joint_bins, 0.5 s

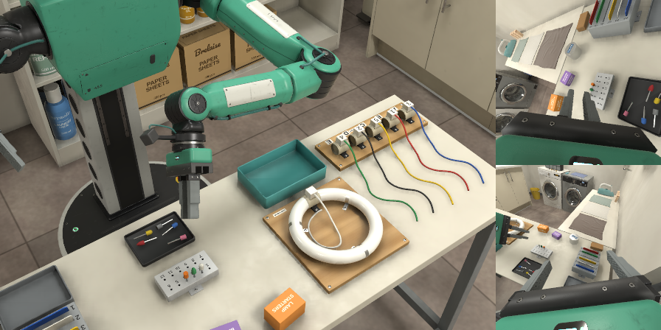R joints 12 67 28 135 -104 79 4, 488 -396 327, 84 24 -50, 41 -87 28, 110. L joints 74 16 -74 108 -142 75 -3, 619 -98 162, 65 -41 -64, -75 -16 -65, 19. Torso joints 569. Camera 1302 -408 1048, -59 38 -71, 56 83 -1

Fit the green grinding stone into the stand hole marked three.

done
